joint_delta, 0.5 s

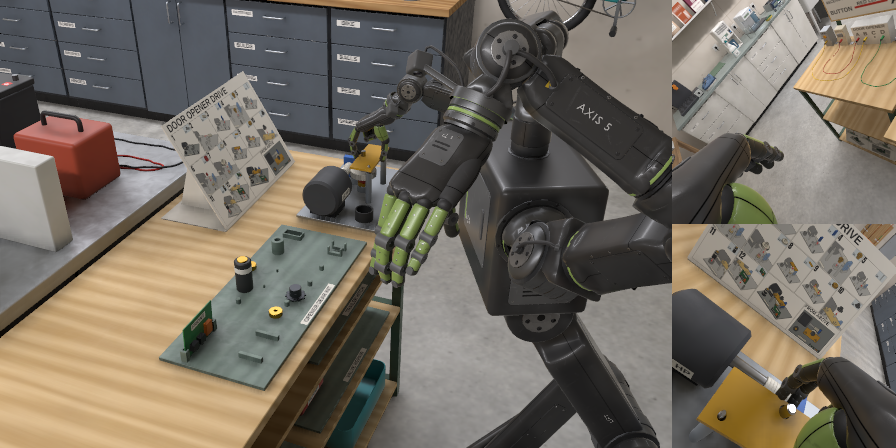R joints 115 130 -102 105 76 -64 1, 227 -644 120, 0 0 -100, 91 -42 0, 53, tips 14 12 124, 24 80 125, 6 81 125, -10 43 56, -22 42 51. L joints 28 129 19 104 111 -102 54, 269 414 508, 0 1 -100, -77 -64 -1, 96, tips 15 12 123, 21 -106 124, 4 -106 125, -13 -107 122, -28 -104 102. Torso joints 448. Base. Camera 385 1085 939, -3 -86 -51, -100 5 -1

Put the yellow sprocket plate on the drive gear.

R500503485499495516499485t502537490i498482497m499480495r500500500l501500500 B500500500
